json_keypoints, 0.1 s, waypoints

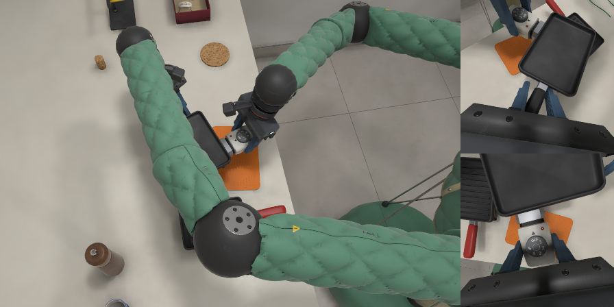R 683 180 103, 17 26 -95, 86 -52 1, 54. L 848 212 114, -55 13 -82, 23 97 0, 31. Camera 528 599 1017, 16 -37 -92, -87 -49 4
{"right": {"points": [663.0, 149.3, 217.6, 651.3, 199.3, 102.9, 715.1, 160.9, 103.9]}, "left": {"points": [915.0, 195.8, 212.9, 854.3, 236.7, 114.5, 842.6, 187.1, 114.2]}}

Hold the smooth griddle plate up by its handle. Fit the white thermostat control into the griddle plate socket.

{"right": {"points": [668.7, 159.0, 218.2, 665.2, 207.8, 104.0, 718.8, 172.1, 105.3]}, "left": {"points": [911.6, 195.8, 211.5, 845.0, 218.5, 113.8, 841.5, 198.8, 113.7]}}
